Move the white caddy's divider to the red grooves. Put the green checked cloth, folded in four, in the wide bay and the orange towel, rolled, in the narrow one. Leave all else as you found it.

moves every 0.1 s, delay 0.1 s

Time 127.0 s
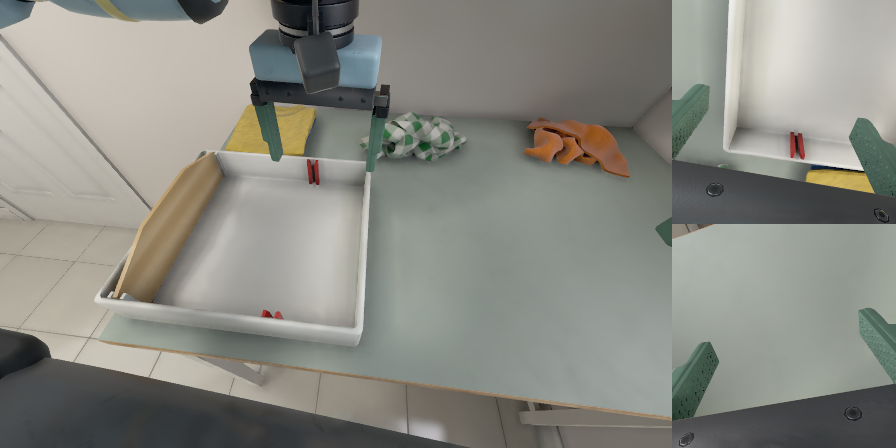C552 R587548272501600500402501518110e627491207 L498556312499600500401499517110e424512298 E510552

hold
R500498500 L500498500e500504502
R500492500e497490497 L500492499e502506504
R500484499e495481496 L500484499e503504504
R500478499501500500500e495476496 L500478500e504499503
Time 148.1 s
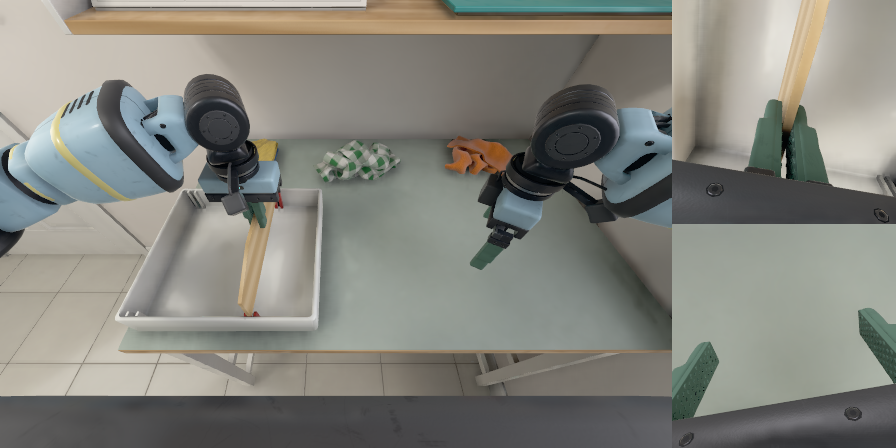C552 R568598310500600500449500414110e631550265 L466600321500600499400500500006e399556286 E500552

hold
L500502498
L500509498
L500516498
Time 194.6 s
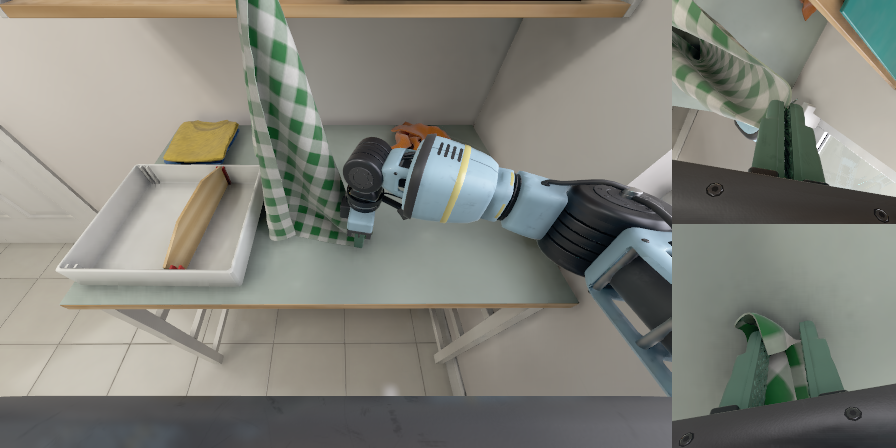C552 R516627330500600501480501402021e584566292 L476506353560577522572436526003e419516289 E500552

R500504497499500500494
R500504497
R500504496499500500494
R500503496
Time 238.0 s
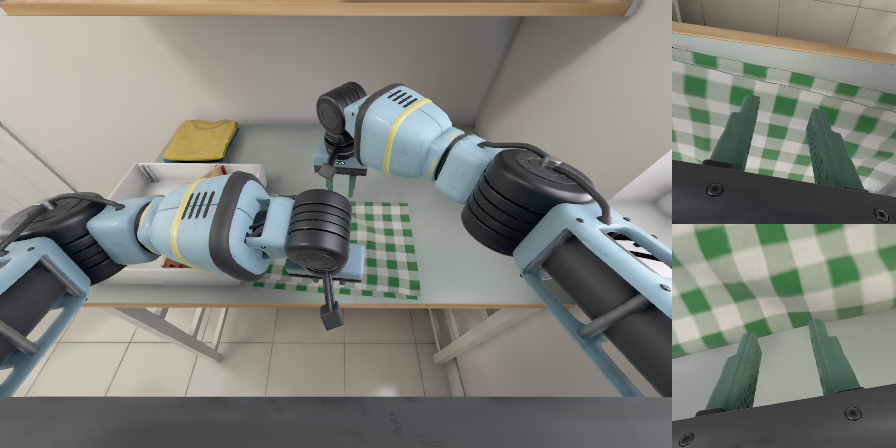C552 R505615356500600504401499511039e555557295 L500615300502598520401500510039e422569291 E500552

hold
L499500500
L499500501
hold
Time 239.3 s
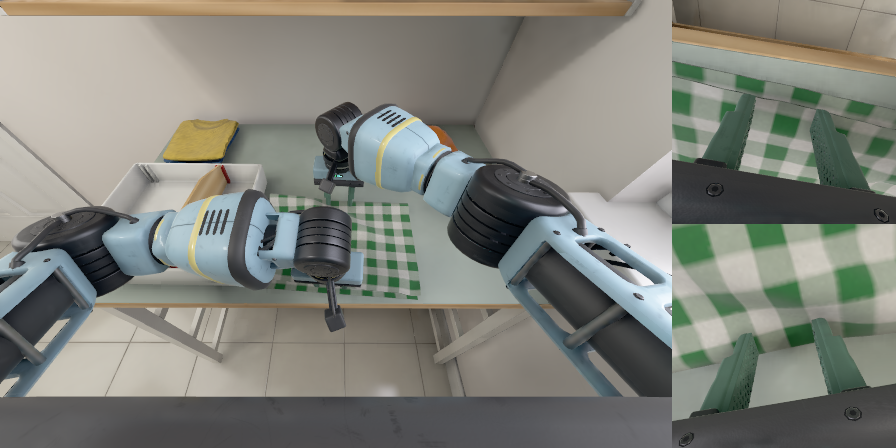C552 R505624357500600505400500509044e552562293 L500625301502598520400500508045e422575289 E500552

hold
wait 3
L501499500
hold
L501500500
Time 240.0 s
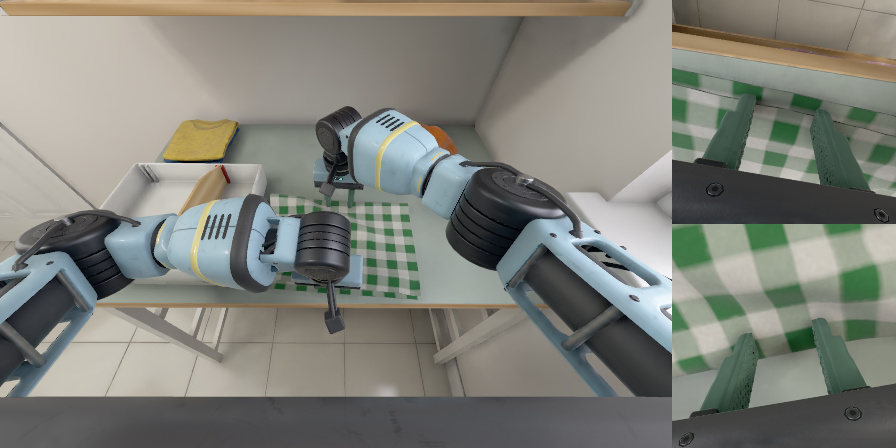C552 R505625357500600505400500509044e551562293 L500626301502598520400500509045e422575289 E500552

hold
hold
hold
R500502500 L500502500
R500504500 L500504500
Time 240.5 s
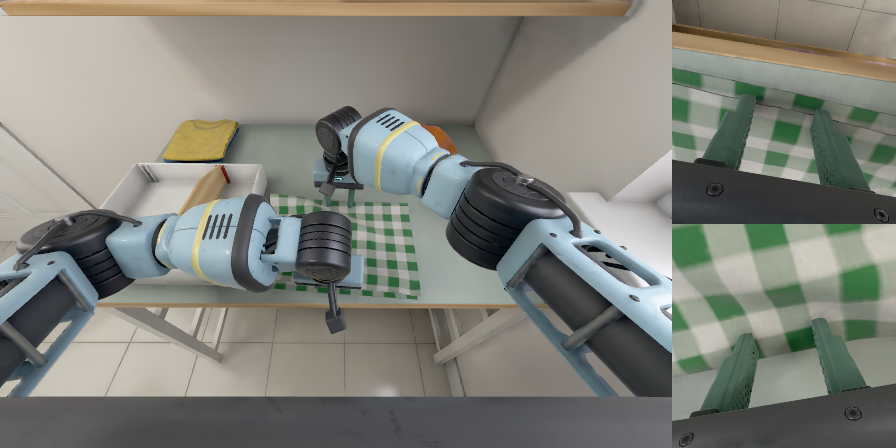C552 R505625357500600506400500509044e551562293 L500626301502598520400500509045e422575289 E500552

R500505500 L500504500
R500506500 L500504500
L500505500
R500505500499500500493 L500505500500500500492
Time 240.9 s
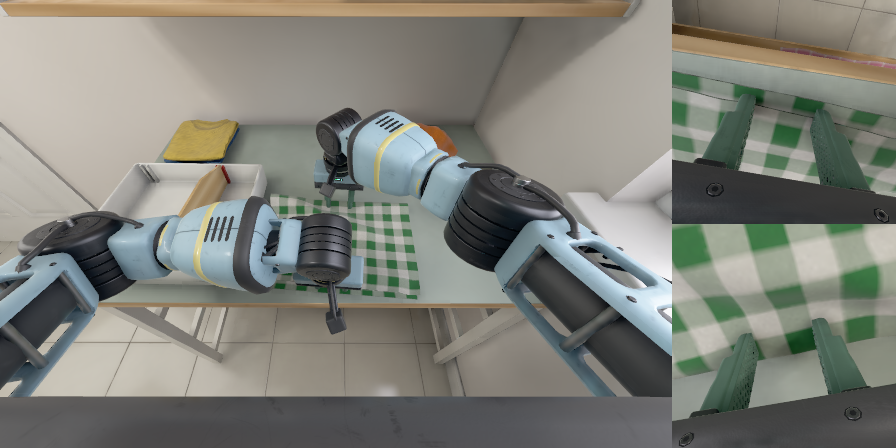C552 R505626358500600506400500508044e551563294 L500627302502598521400500509045e422576290 E500552

L499504500
R499504500500500500490 L499504500499500500490
L499504500499500500492
R498504500 L498503500500500500490
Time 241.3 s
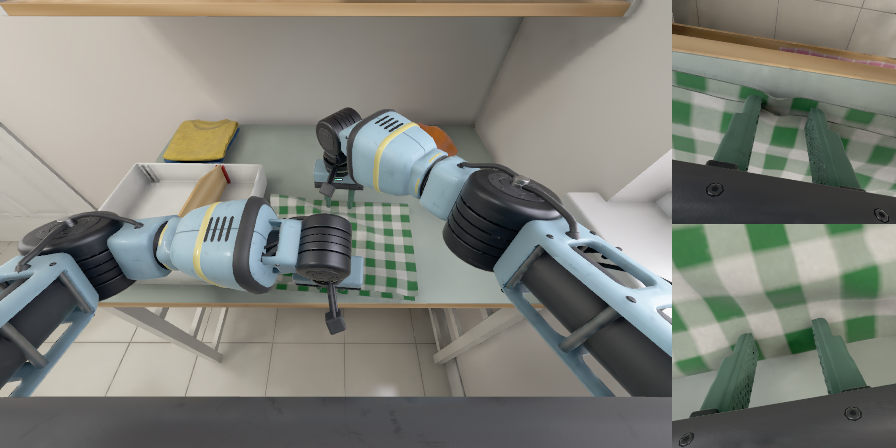C552 R505626357500600505400500508044e551563293 L500627302502598521400500509030e422576289 E500552

hold
R498504500500500500490 L498503500499500500490
R498503500500500500490 L497503500
R499503500500500500490 L498504500500500500493
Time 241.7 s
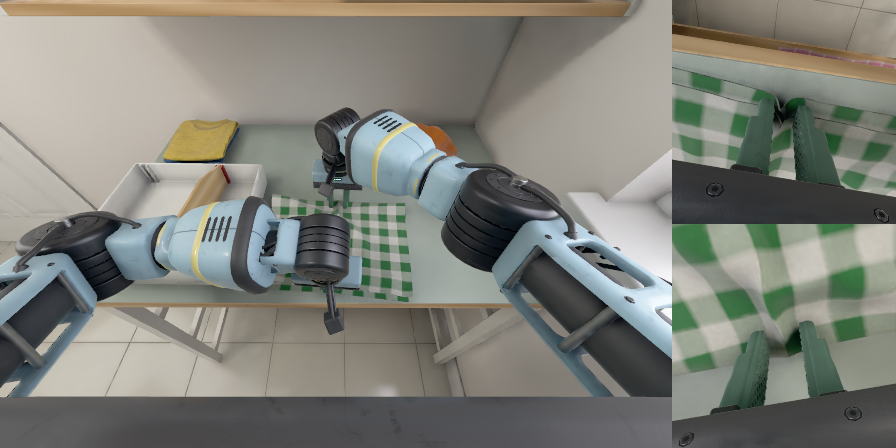C552 R504626357500600505400499508025e550562293 L499627302502598521400500509017e422576289 E500552

R498504500500500500490 L498504500
R499504500500500500492 L498503500499500500495
R499504500500500500492 L498503500499500500495
R499504500 L498504500
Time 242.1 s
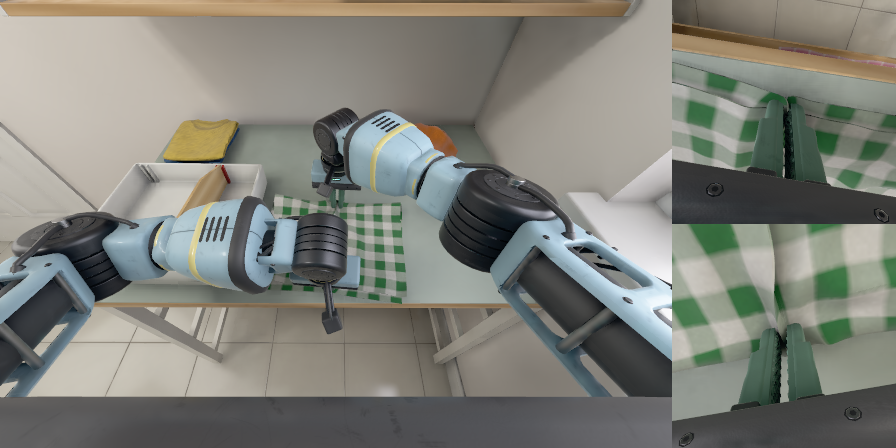C552 R503626357500600506400499508007e549562293 L499627302502598521400500509004e421576289 E500552

hold
hold
R506484499500498500500 L508484499497498501500
R512465498501497500500 L517464498494496501500
R516454499502497500500 L522453498494496501500e526475513
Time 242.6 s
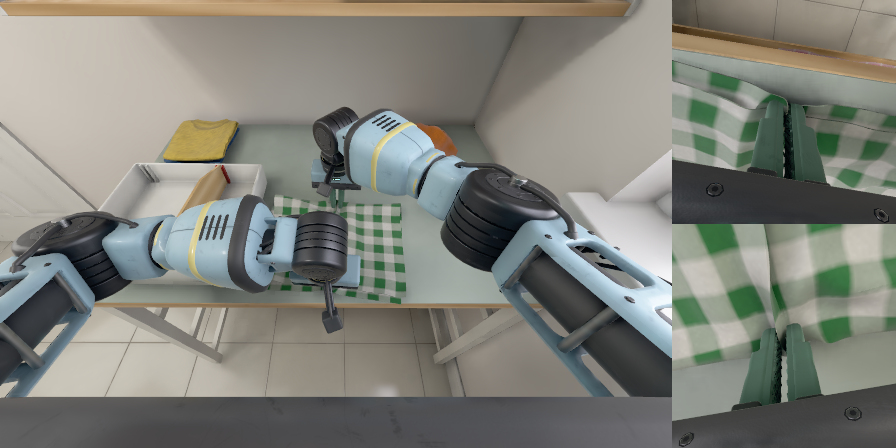C552 R505621357500600506400500506006e556560294 L502622301502598518400500507004e426573291 E500552

R516454497501496500495 L522454497494497501500e525464514
R516454497501497500500 L522454498496497500500e524456513
R518455498502498499500 L522454498497498500500e524454510
R520455499502499500500 L523454498499499500500e523450507
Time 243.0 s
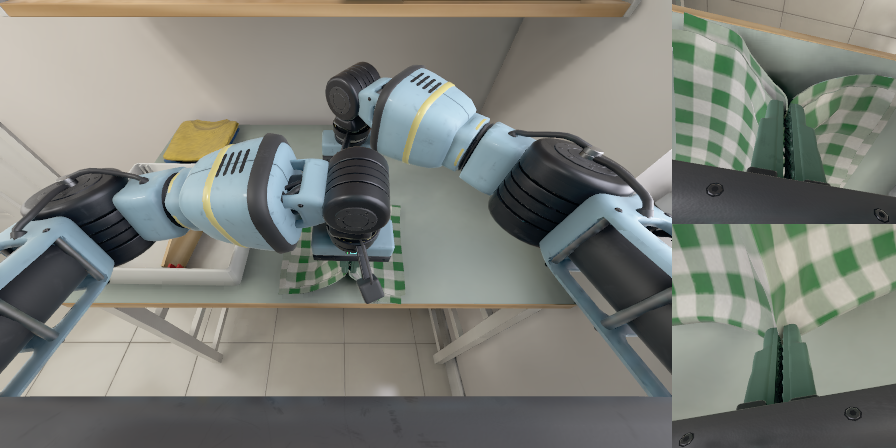C552 R511604356500600508400500502002e565553296 L510604301500599511400500502004e434561295 E500552

R522454498502499500500 L523454498501499500500e524456503
R522453498503499500500 L522454498502499500500e523459500
R520457499e518479498 L521457498502500500500e521459496
R513475499501500500500e510485498 L513474499e513474498
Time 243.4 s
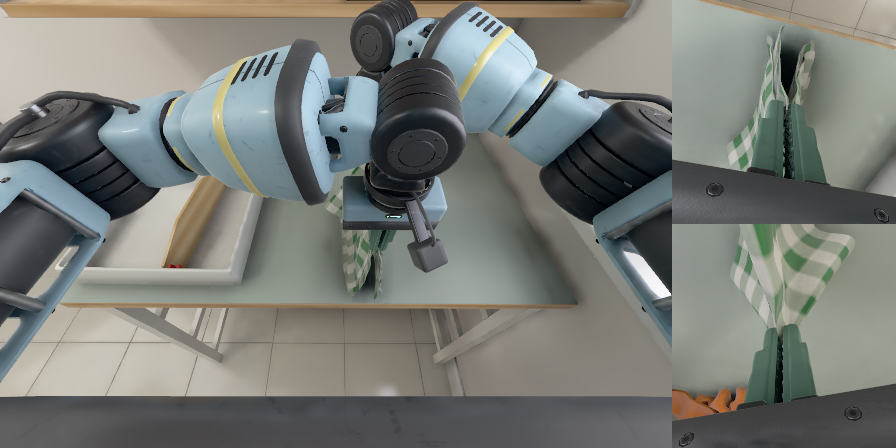C552 R520583355500599513400500500002e575544296 L520583300500599512400500500004e444540297 E500552

R504490500 L504491500501500500500
hold
hold
hold
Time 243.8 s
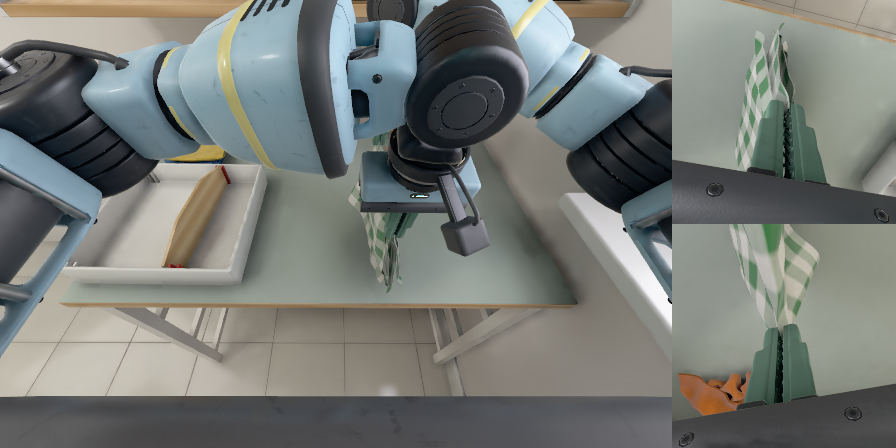C552 R524577355500599513400500500002e578540295 L523577300499599514400499500004e448534296 E500552

hold
hold
hold
L500500500
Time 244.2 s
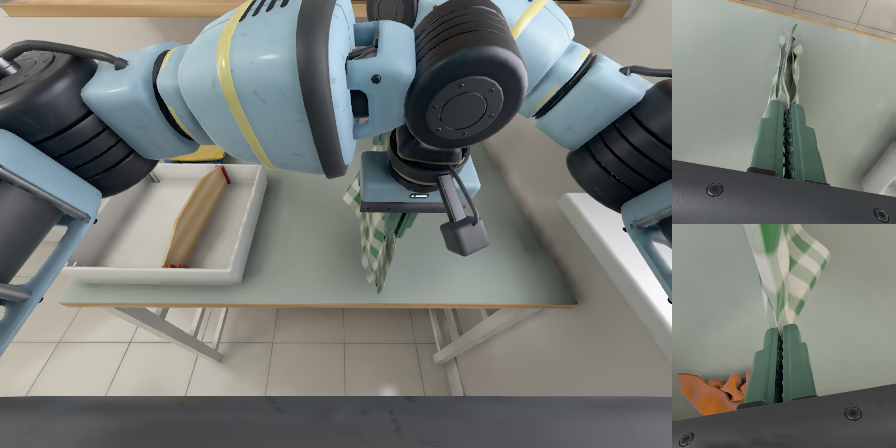C552 R524577355500599514400500500002e578540296 L523577300499599514400499500004e447534296 E500552

hold
hold
hold
hold
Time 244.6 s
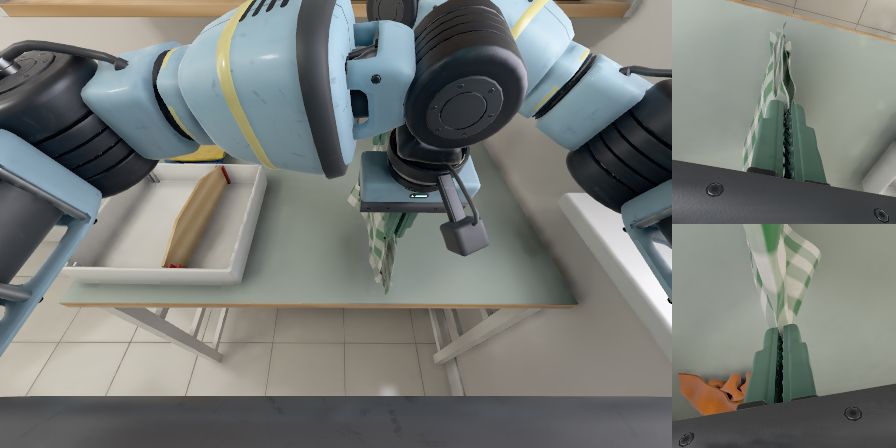C552 R524577355500599514400500500002e578540296 L523577300499599514400499500004e447534296 E500552

hold
hold
hold
hold
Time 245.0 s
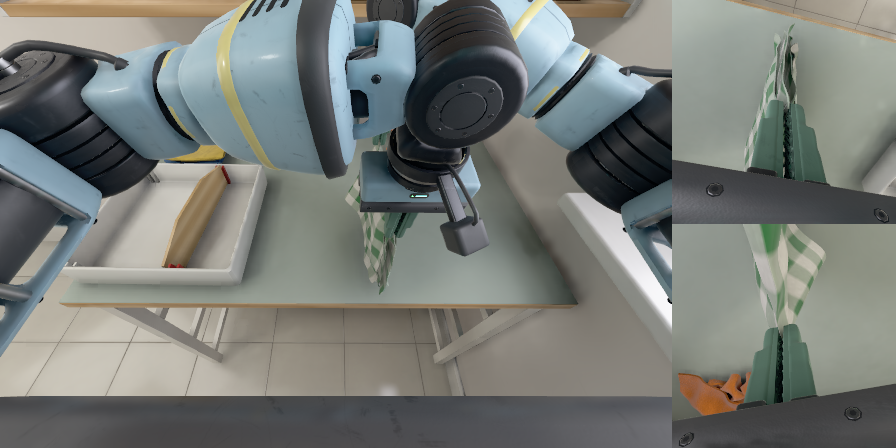C552 R524577355500599514400500500002e578540296 L523577300499599514400499500004e447534296 E500552

hold
hold
hold
hold
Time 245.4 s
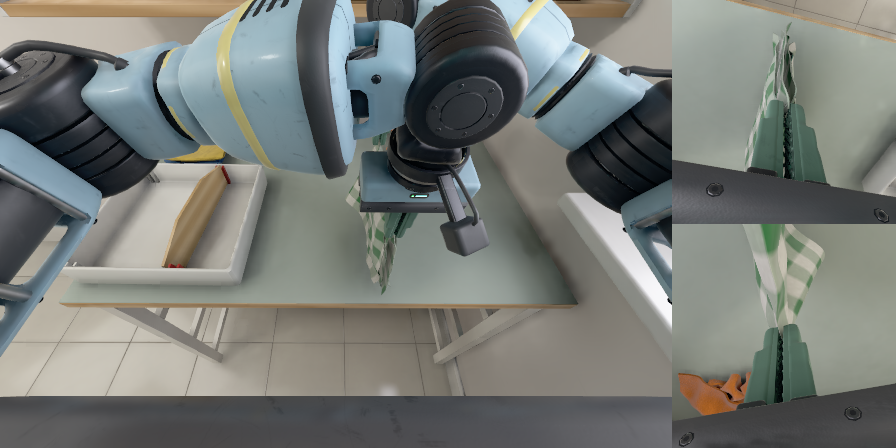C552 R524577355500599514400500500002e578540296 L523577300499599514400499500004e447534296 E500552

hold
hold
hold
hold
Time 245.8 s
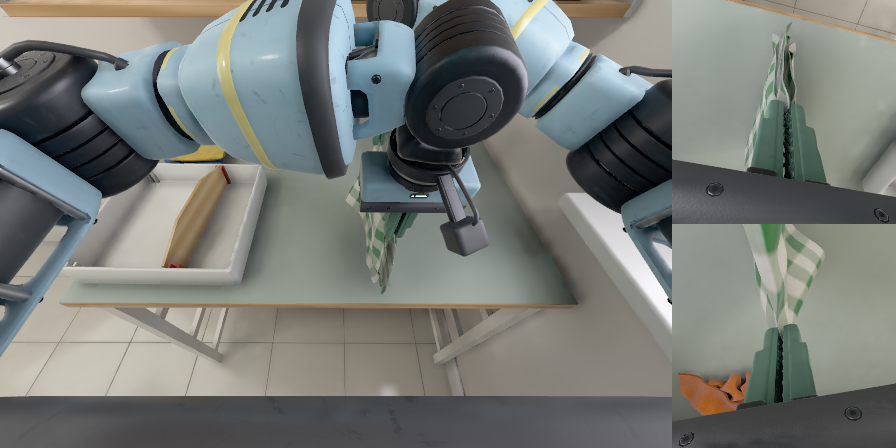C552 R524577355500599514400500500002e578540296 L523577300499599514400499500004e447534296 E500552

hold
hold
hold
hold
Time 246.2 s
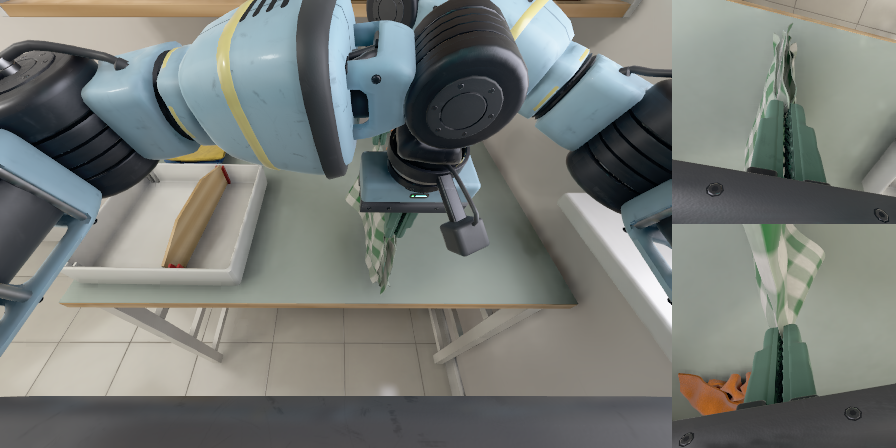C552 R524577355500599514400500500002e578540296 L523577300499599514400499500004e447534296 E500552

hold
hold
hold
hold
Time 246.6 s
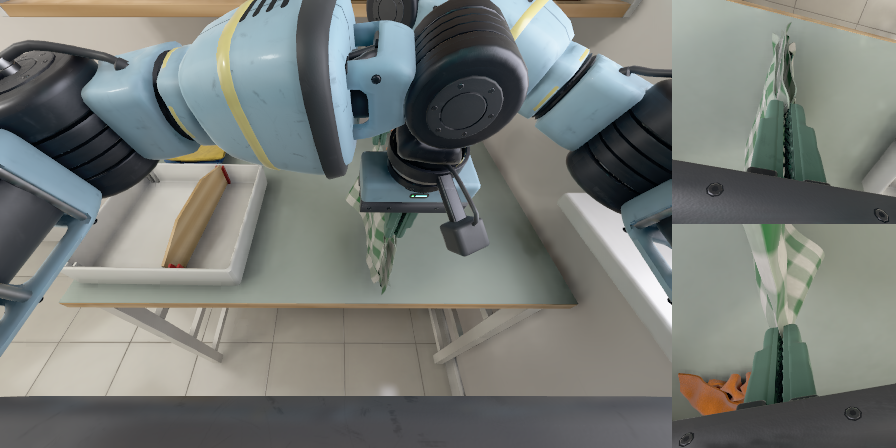C552 R524577355500599514400500500002e578540296 L523577300499599514400499500004e447534296 E500552

hold
B500501500
B501504500
B501507500
B501510500
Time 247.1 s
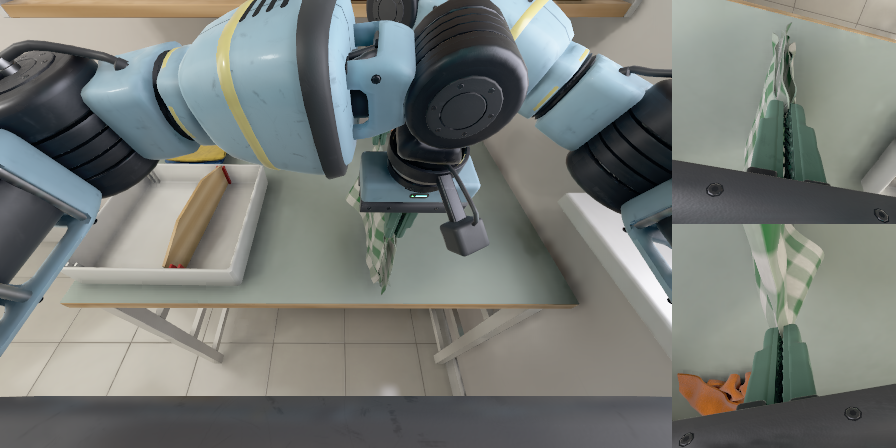C552 R523577355500599514400500500002e578540296 L523577300499599514400499500004e447534296 E500552

B502513500
B502515500
B502517499
B503520499
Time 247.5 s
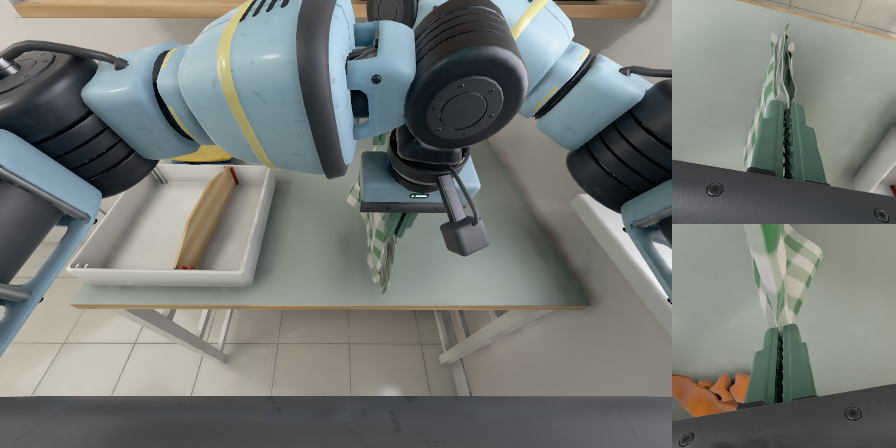C552 R524577355500599514400500500002e579540295 L523577300499599514400499500004e448534296 E500552

B503523500
B503526500
B504528499
B504529499
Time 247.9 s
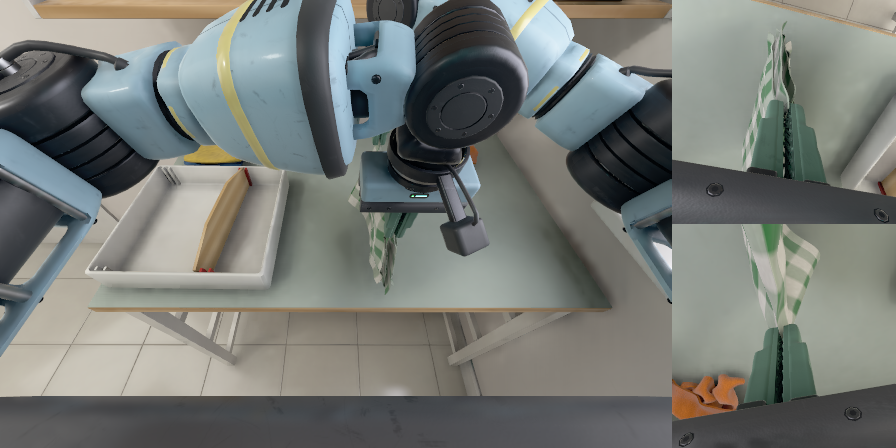C552 R524577355500599514400500500002e580540295 L523577300499599514400499500004e449534296 E500552

B504531500
B504533500
B505534499
B505535499
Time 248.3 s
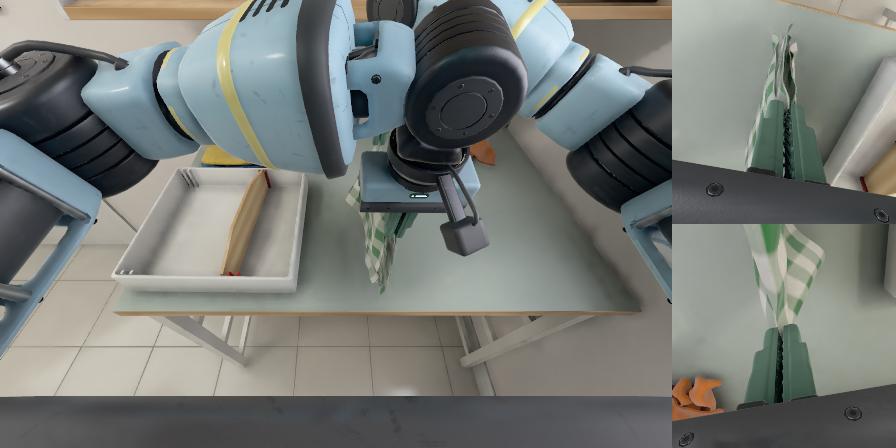C552 R523577355500599514400500500002e580540295 L523577300499599514400499500004e449534296 E500552

B505537499
B505538500
B505538500
B505539499
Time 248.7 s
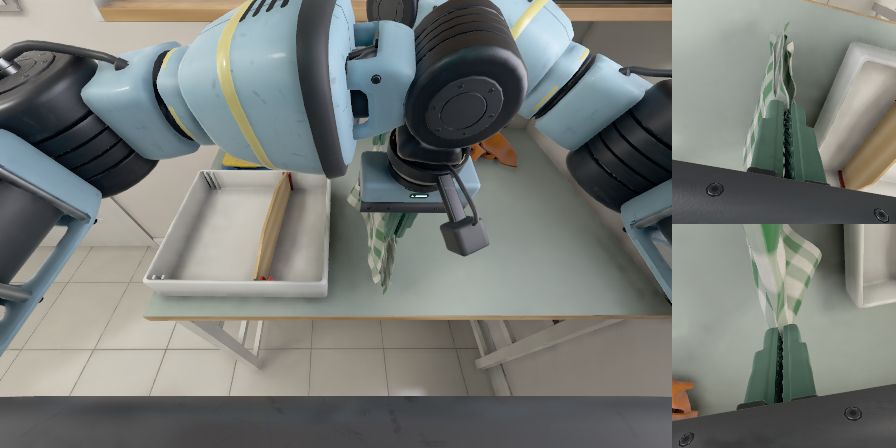C552 R524577355500599514400500500002e578540296 L523577300499599514400499500004e448534296 E500552

B505539499
B505539499
B505539499
B505539499
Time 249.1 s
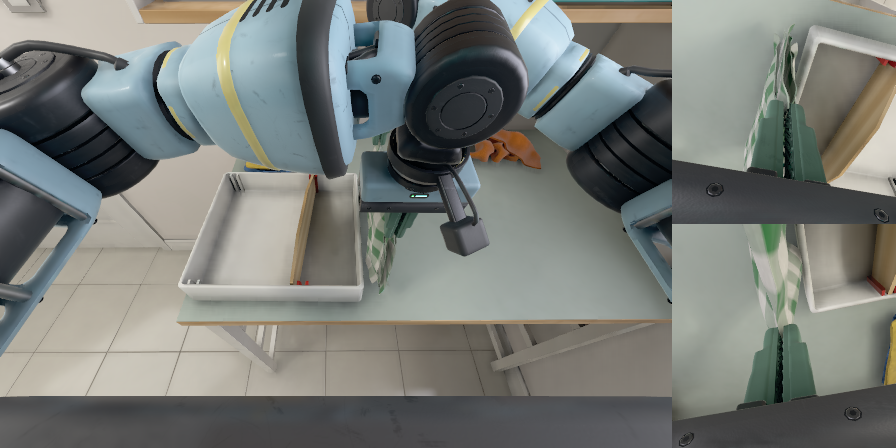C552 R524577355500599514400500500002e580540295 L523577300499599514400499500004e450534296 E500552

B505538500
B505537500
B505536499
B505535499
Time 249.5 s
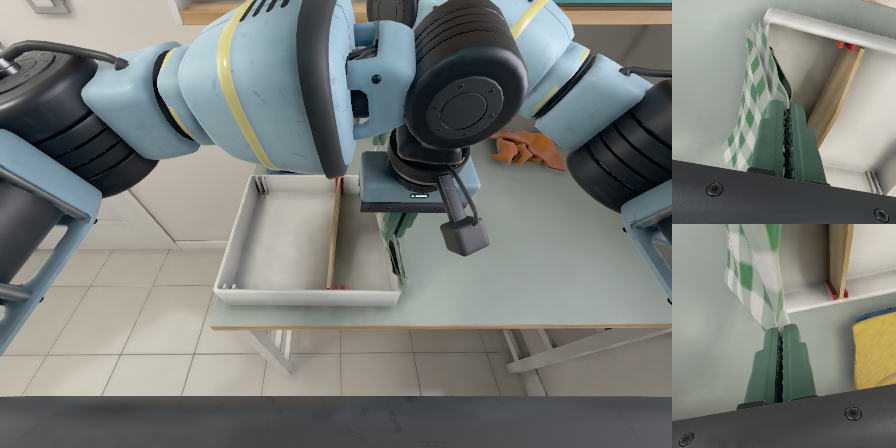C552 R524577355500599514400500500002e580540295 L523577300499599514400499500004e449534296 E500552

B504533500
B504532500
B504530499
B504528499
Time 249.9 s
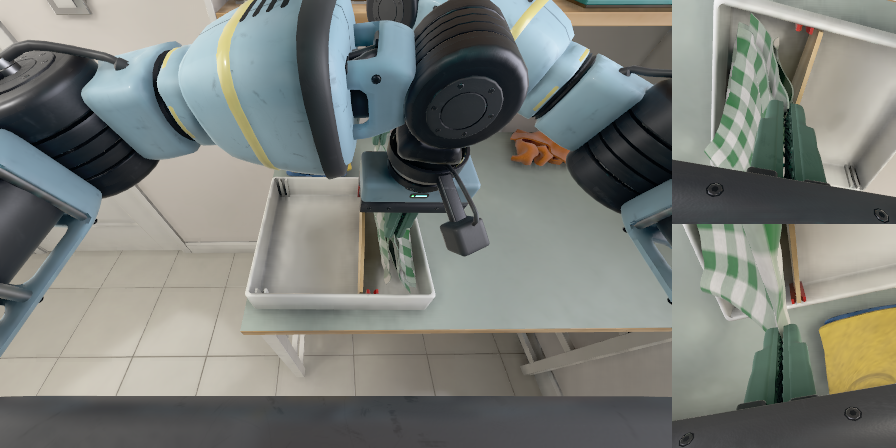C552 R524577355500599514400500500002e580540295 L523577300499599514400499500004e449534296 E500552

B503526500
B503524500
B503521499
B503518499
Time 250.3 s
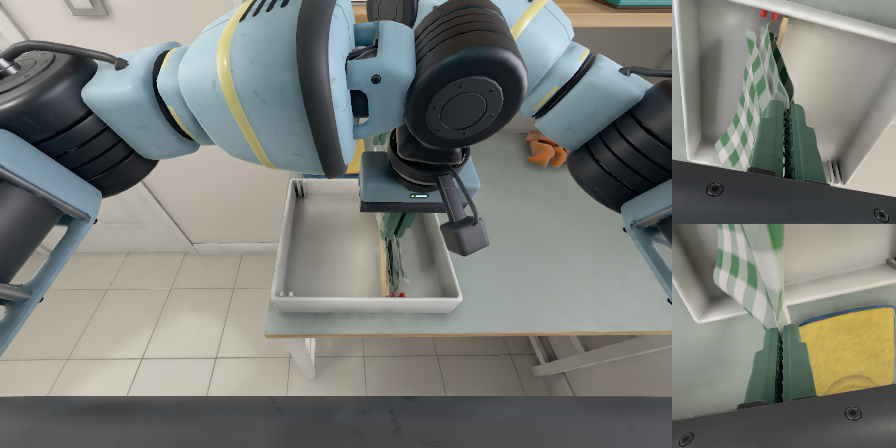C552 R524577355500599514400500500002e578540296 L523577300500599514400500500004e448534296 E500552

B502516500
B502514500
B501511500
B501508500
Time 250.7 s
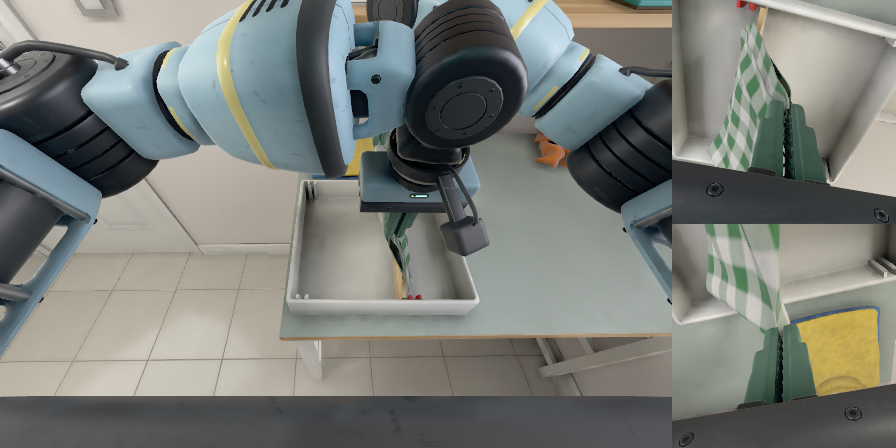C552 R524577355500599514400500500002e579540296 L523577300500599514400499500004e448534296 E500552

B501505500
hold
hold
hold
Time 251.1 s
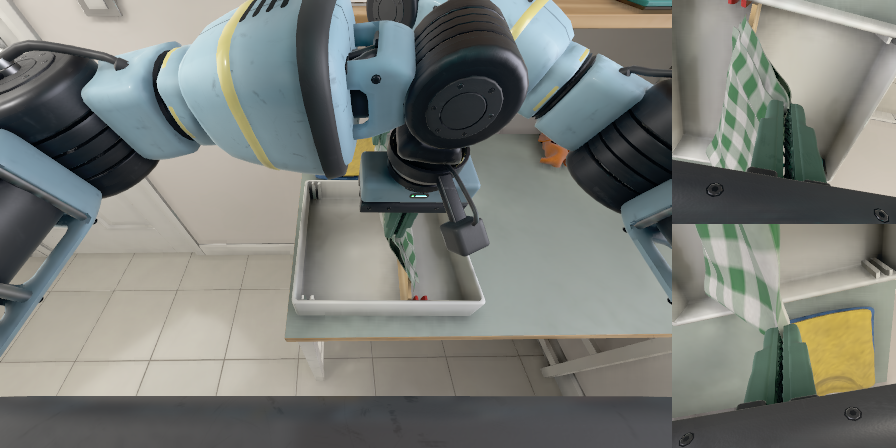C552 R524577355500599514400500500002e578540295 L523577300500599514400499500004e447534296 E500552

hold
hold
R492519499498500500500 L493519499498500500500
R484537498497499500500 L486537499497499500500
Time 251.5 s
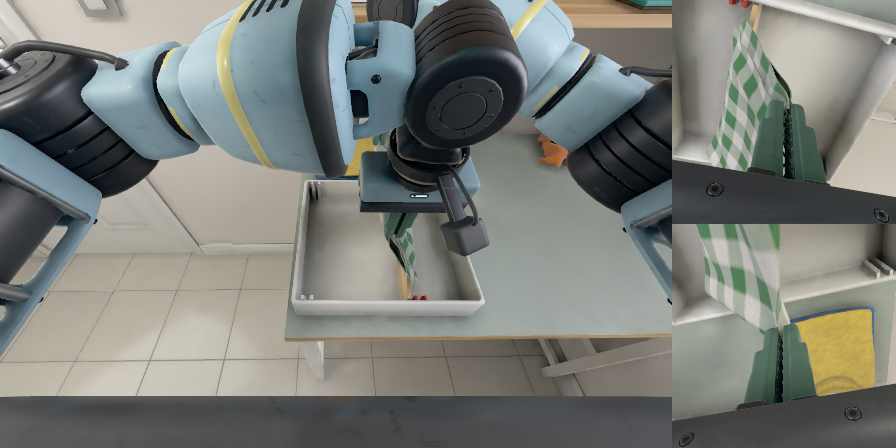C552 R522580355500599512400500500002e577542296 L522580300499599513400499500004e446536297 E500552

R479543498497499500500 L482542500497499500500
R479539499497499501500 L482538499497499501500
R480535498497499503500 L481535498497500502500
R480532499498500504500 L480532499497500503500e484516499
